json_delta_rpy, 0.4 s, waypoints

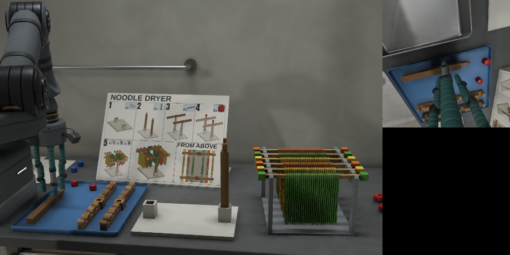R 15 522 54, -1 0 -100, -50 87 1, 46. Base. Camera 625 -713 581, -16 95 -26, 99 16 -2

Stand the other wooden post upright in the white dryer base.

{"arm": {"position": {"x": 0.6, "y": 0.6, "z": -27.7}}}
